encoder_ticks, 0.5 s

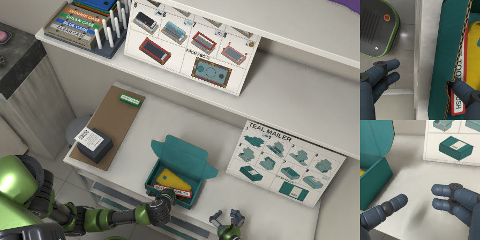R joints 19 8 94 72 -109 25, 587 -177 82, 65 60 -47, 68 -73 0, 34, tips 0 -26 129, 12 24 130, -12 25 130. L joints -42 -1 115 -41 -92 -130, 429 32 34, 5 12 -99, 93 34 9, 65, tips 0 42 145, 12 -41 147, -12 -40 147. Torso joints 599. Base. Camera 173 -233 1407, 38 33 -87, 72 -69 5
2266,2141,3113,2862,812,2329,34,0,-26,129,12,24,130,-12,25,130,1574,2039,3352,1577,999,571,65,0,42,145,12,-41,147,-12,-40,147,599,0,0,2048

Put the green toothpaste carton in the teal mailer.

2266,2141,3113,2861,812,2329,34,0,-26,129,12,25,130,-12,25,130,1593,2042,3336,1584,1022,567,66,0,42,145,12,-41,146,-12,-41,147,599,0,0,2048
